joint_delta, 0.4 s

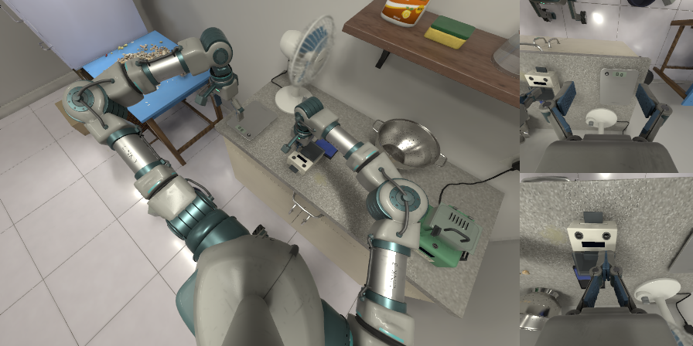R joints 103 -16 -95 61 -83 86 -104, 478 198 120, 10 1 -100, 0 100 1, 0. L joints 4 111 16 112 115 -96 26, 356 442 248, 0 0 -100, 0 100 0, 96. Torso joints 335. Camera 66 47 747, 32 28 -90, 66 -76 0

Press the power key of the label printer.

R471504478517481473514501
